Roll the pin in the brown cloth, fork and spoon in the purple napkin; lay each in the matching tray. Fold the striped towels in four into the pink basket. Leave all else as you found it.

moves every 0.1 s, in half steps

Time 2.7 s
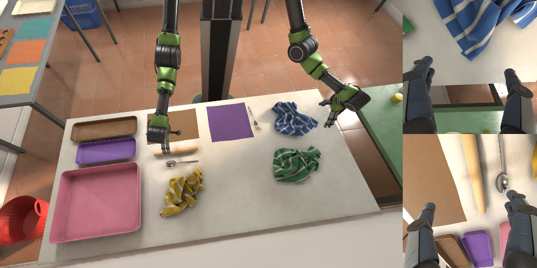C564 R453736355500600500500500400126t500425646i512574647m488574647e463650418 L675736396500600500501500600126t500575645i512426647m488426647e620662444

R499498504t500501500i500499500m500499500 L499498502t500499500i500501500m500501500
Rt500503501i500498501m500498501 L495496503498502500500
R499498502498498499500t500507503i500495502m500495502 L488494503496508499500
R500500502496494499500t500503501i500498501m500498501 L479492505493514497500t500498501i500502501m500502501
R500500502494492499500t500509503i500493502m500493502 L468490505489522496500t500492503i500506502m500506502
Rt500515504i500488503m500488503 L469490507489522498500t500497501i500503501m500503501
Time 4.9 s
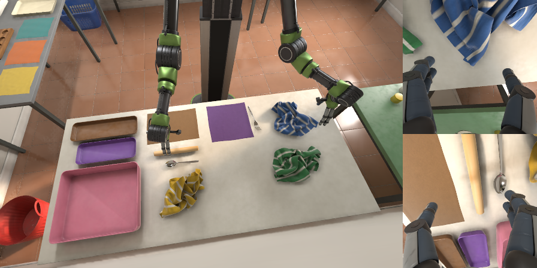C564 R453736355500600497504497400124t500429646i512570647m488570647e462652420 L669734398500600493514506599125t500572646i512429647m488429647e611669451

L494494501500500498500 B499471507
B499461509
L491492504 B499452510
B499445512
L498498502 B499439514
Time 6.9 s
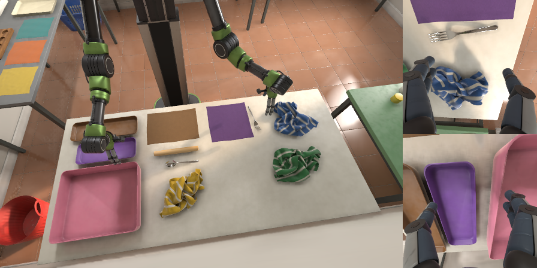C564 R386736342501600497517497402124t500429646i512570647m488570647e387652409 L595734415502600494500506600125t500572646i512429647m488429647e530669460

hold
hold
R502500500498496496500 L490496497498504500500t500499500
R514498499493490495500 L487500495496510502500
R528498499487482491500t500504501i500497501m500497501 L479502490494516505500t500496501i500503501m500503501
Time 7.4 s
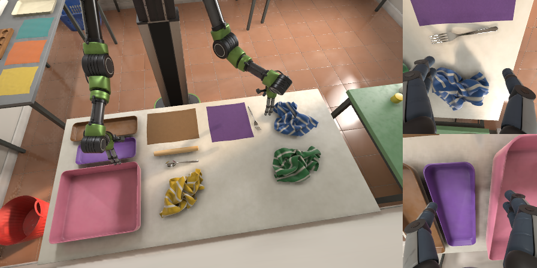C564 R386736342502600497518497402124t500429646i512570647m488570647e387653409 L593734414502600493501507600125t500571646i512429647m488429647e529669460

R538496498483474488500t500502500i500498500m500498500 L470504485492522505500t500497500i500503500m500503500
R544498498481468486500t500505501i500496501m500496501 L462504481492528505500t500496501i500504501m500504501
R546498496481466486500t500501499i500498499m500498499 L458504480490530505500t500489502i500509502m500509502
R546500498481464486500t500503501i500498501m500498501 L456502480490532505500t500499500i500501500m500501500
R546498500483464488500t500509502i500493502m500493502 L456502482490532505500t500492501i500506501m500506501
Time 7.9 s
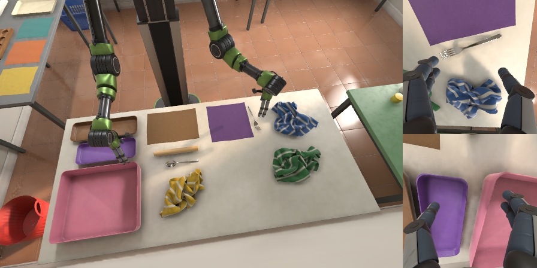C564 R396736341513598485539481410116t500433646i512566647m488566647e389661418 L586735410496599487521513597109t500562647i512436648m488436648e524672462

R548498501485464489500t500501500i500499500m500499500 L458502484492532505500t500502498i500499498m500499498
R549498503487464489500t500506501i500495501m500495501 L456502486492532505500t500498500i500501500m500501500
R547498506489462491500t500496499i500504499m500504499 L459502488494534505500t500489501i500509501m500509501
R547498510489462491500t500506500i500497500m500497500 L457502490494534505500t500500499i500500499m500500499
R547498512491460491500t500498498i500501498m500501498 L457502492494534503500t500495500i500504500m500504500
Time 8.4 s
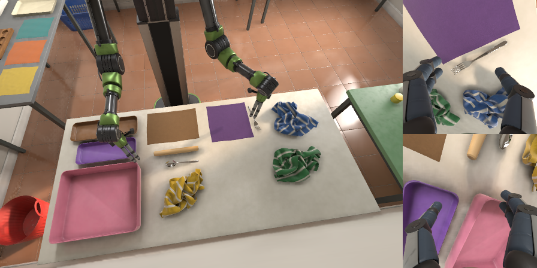C564 R406736341525595481560469426109t500437647i512564648m488564648e392665423 L577736407489598485543519588097t500556647i512442648m488442648e519675465

R545498512491460491500t500502500i500498500m500498500 L455502492494532503500t500504498i500498498m500498498
R545498512491460493500t500512501i500490501m500490501 L455502494494532503500t500499500i500501500m500501500
R545496512489462493500t500499500i500500499m500500499 L455500492494532505500t500491501i500507501m500507501
R543496512487462493500t500504500i500496500m500496500 L457500494494534505500t500499500i500501500m500501500
R544498514487462495500t500495498i500502499m500502499 L457500494492534503500t500494500i500505500m500505500
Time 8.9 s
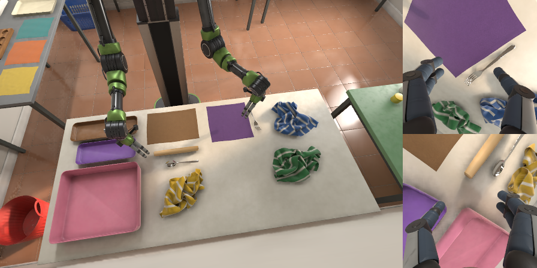C564 R417736343536592483576461448099t500442647i512559647m488559647e395667428 L568736405482597484562524575092t500553647i512444648m488444648e513677469

R541498512487460495500t500501499i500499500m500499500 L459502496492532501500t500503499i500500499m500500499
R541498510488460497500t500498498i500500499m500500499 L459500496494532501500t500497500i500502500m500502500
R539500510490462497500t500502500i500498500m500498500 L460500498494532501500t500489499i500509500m500509500
R539500510490462499500t500500499i500499499m500499499 L462500500496532500500t500500499i500501500m500501500
R539500508492462499500t500504500i500498500m500498500 L462500502496532500500t500493500i500507500m500507500
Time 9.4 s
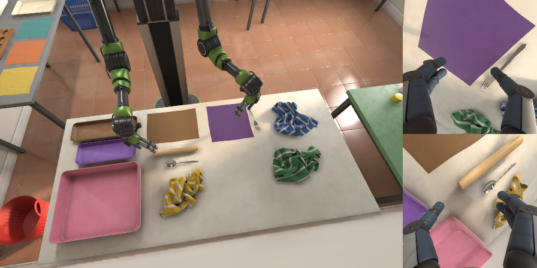C564 R425736345541590487586456472098t500442646i512558647m488558647e397669431 L560737404478596484576527559082t500548646i512449647m488449647e508679473

R539500508494460499500t500501500 L462500502496532500500t500505499i500499499m500499499
R537502509494460499500 L462500504496532500500
R535502509494460499500t500501500 L464500505496530498500t500502500i500499500m500499500
R533502509494460501500t500504500i500497500m500497500 L464500505496530498500i500501500m500501500
R533502509494460501500t500502500 L464500505498530498500t500499500i500501500m500501500
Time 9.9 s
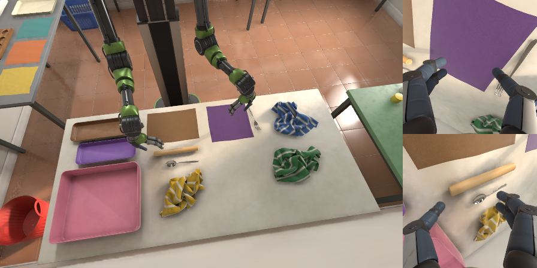C564 R434736347545589496589455503094t500445646i512556647m488556647e399669432 L552737404475596488589528537084t500551646i512450647m488450647e504680478

R531502509494460503500t500505500i500496500m500496500 L466498505498530498500t500495500i500504500m500504500
R529504509494462503500t500501500i500498500m500498500 L466498505498532498500t500497500i500503500m500503500
R529504509494462503500t500503500i500498500m500498500 L469498507496532496500t500495500i500504500m500504500
R529504509494462503500t500499500i500501500m500501500 L469498507498530496500t500489499i500509500m500509500
R527504508494460503500i500499500m500499500 L469498509498530496500t500498500i500502500m500502500
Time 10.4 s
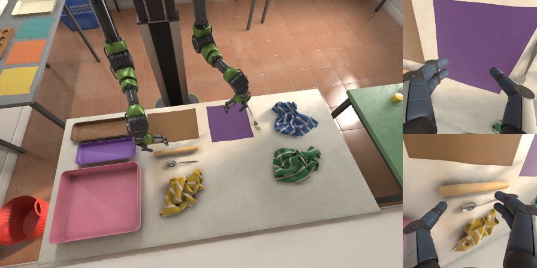C564 R440737348543590505585458530087t500448646i512552647m488552647e402668431 L545737405475596492595526515073t500544646i512455647m488455647e500681483

R527506510494460505500t500501500i500498500m500498500 L469496509498530496500t500493500i500507500m500507500
R525506508494460505500t500504500i500497500m500497500 L471496511498530496500t500503500i500499500m500499500
R525506508492462503500t500502500 L471496509498530496500t500501500i500501500m500501500
R525506506490462503500t500504500i500497500m500497500 L473496511498530496500
R523506506490462503500t500509500i500493500m500493500 L473496511496530496500t500499500
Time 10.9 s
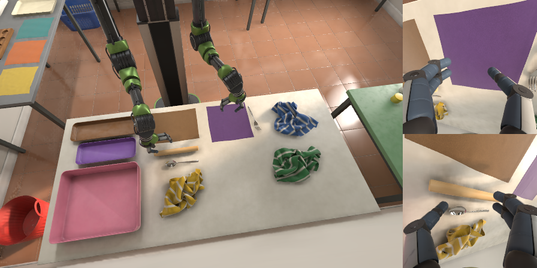C564 R446739350538592513574462556082t500451646i512550647m488550647e405667431 L539737407476597496597523493067t500542645i512458647m488458647e497681488

R521504506488460503500t500502500i500499500m500499500 L473496511496530496500t500495500i500503500m500503500
R521504506488460503500t500506500i500495500m500495500 L473496511497530494500t500497500
R521506506486460505500t500497500i500500499m500500499 L475496510497532494500t500496500i500504500m500504500
R520506504487462507500t500498500i500499500m500499500 L475496512497532492500t500490498i500509499m500509499
R520506504487462509500 L475494510497530492500t500498500i500502500m500502500
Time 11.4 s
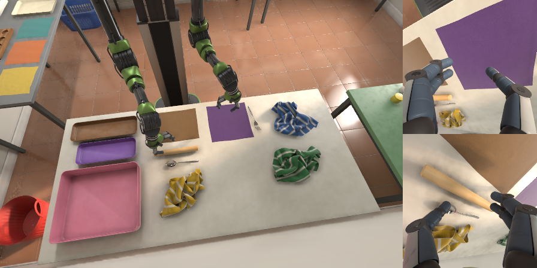C564 R451740351530594515555470578074t500454646i512546646m488546646e407668433 L534736409480598499594519471057t500537645i512462647m488462647e494682494

R520506504489462509500t500501500i500499500m500499500 L475494512497530492500t500493499i500506499m500506499
R519504506489460509500t500501500i500498500m500498500 L477492510497530492500t500503501i500500501m500500501
R518504504489460509500t500502500i500497500m500497500 L479494512497530492500t500500501
R519502506489462509500t500504500i500496500m500496500 L479492510497530490500i500501501m500501501
R518502504489462509500t500502500i500497500m500497500 L479492510497530490500i500501500m500501500
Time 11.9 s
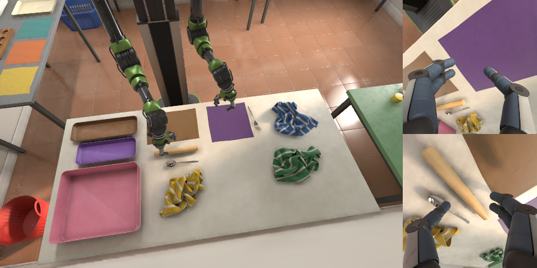C564 R455742351519597514532480593071t500455646i512543646m488543646e409668434 L529735411486599501586513451052t500535646i512465647m488465647e492681500

R518502504487462509500t500505500i500496500m500496500 L479490510497530490500t500495499i500504499m500504499
R518502502487462509500t500501500i500498500m500498500 L481488512497530490500t500497500
R516500502485462509500t500504500i500497500m500497500 L481488512497530490500t500494499i500505499m500505499
R516500500485462509500t500501500i500499500m500499500 L483488510495528490500t500498500i500503500m500503500
R516500502483464512500t500504500i500497500m500497500 L483488510495528490500t500496499
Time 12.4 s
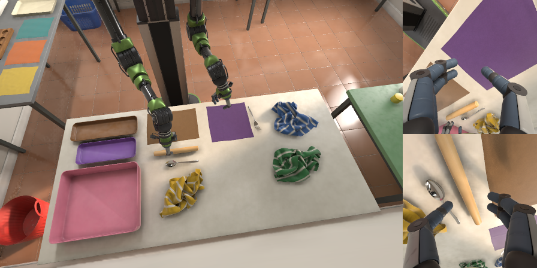C564 R458742351508599509506491599063t500460646i512540646m488540646e411669436 L526733413494600502574506433042t500529645i512470646m488470646e491680507

R516498500483466512500t500501500i500499500m500499500 L485486509497526488500t500492498i500506499m500506499
R512498501487472509500t500500499 L487488509497522490500t500499500i500501500m500501500
R510498499491478507500t500499500 L491490507497516492500t500496500i500504500m500504500
R504500500494488505500 Lt500504502i500499501m500499501
Lt500503501
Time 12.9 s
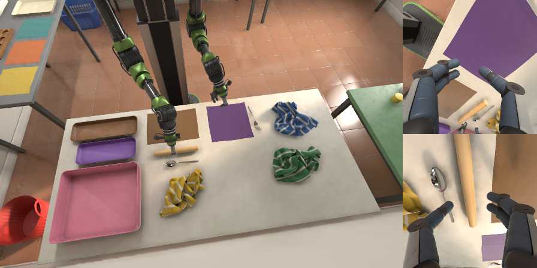C564 R461742351501600501487499599061t500460645i512539647m488539647e411669438 L524731414500600500563500422034t500525645i512474646m488474646e490679512

R500498502
Lt500502500i500499500m500499500
hold
R498498502
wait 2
R498498502 L498500500
hold
R498498504
hold
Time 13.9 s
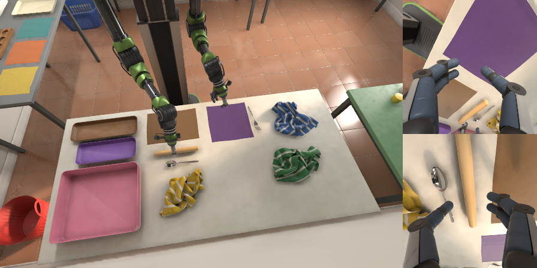C564 R461742351500600500487500599062t500460646i512539647m488539647e411669439 L524731414500600500563500422040t500529646i512472647m488472647e490679512

hold
R498498502
hold
R498502500t500501500i500499500m500499500
R498510500
R500522500t500502500i500498500m500498500
R500534500t500508499i500494500m500494500
